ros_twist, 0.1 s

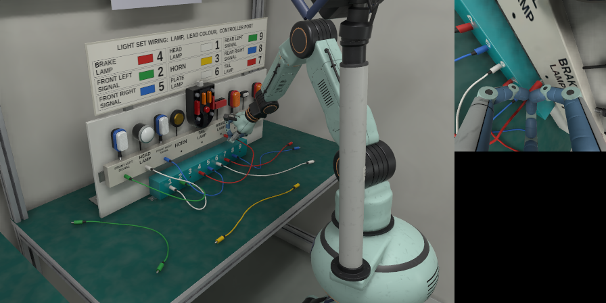R 564 -196 135, 65 0 -76, 36 -88 31, 2, tips 0 -9 133, 6 3 129, -8 7 133. Base. Camera -292 937 774, 54 -71 -44, -79 -62 2

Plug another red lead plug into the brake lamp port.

twist: {linear: {x: 0.012, y: 0.002, z: 0.010}, angular: {x: -0.23, y: 0.05, z: -0.26}}
gripper: {position: 0.000}
thumb: {thumb_x: 0.000, thumb_y: 0.000, thumb_z: 0.000}
index: {index_x: 0.000, index_y: 0.000, index_z: 0.000}
middle: {middle_x: 0.000, middle_y: 0.000, middle_z: 0.000}
cmd_vel: {linear: {x: 0.000, y: 0.000}, angular: {z: 0.00}}
